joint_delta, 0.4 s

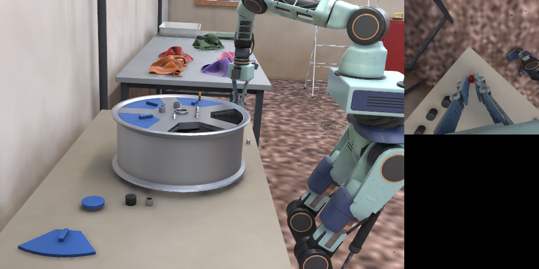R joints 24 77 -51 78 64 56 31, 372 -472 62, -1 -1 -100, -86 51 1, 15. Torso joints 386. Base. Camera 432 1375 567, 4 -94 -33, -100 -6 5

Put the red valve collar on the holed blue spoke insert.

R359399464642482504524485 T499 B500500500
